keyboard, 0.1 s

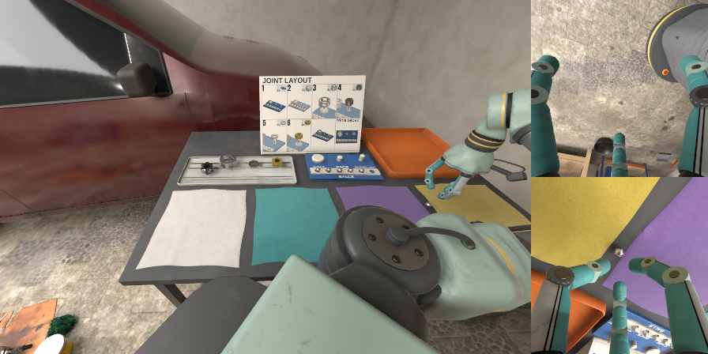R 510 408 398, 0 100 0, -99 0 -10, 27, tips 0 -21 147, 19 11 147, -19 11 147. L -489 315 -198, 0 100 0, 62 0 79, 142, tips 0 82 147, 71 -41 147, -71 -41 147. Base. Head -52 42. Camera 485, 0 67 74, 100 0 0

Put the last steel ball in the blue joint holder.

R> f7 e1
